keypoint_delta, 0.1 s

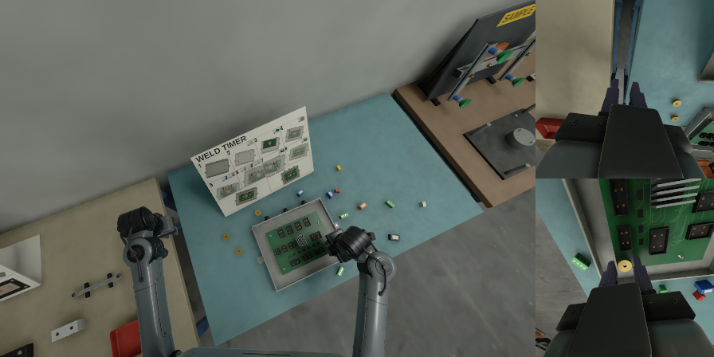R 235 818 50, 0 100 0, -44 0 90, 31. L -344 778 97, 0 100 0, 94 0 35, 22. Base. Camera 1714, 0 93 36, 100 0 0

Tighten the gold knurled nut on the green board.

R500500500492500516508500484 L500500500 B500500500
